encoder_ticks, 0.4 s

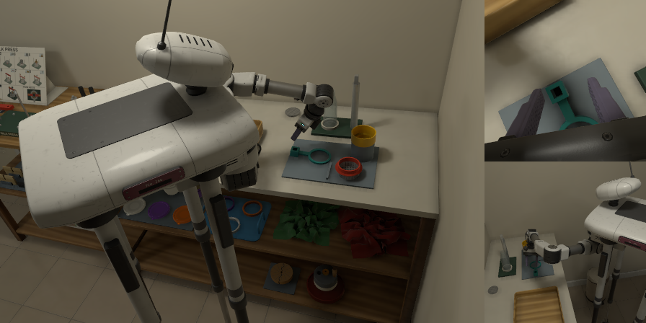R joints -78 106 98 114 91 102 -153, 606 262 105, -24 43 -87, 87 49 1, 58. Torso joints 660. Base. Camera -76 -905 1104, 27 72 -64, 89 -44 -12
1162,3260,3164,3345,3087,3214,303,58,660,0,0,2048

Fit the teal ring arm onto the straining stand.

1170,3256,3227,3334,3034,3174,157,58,660,0,0,2048
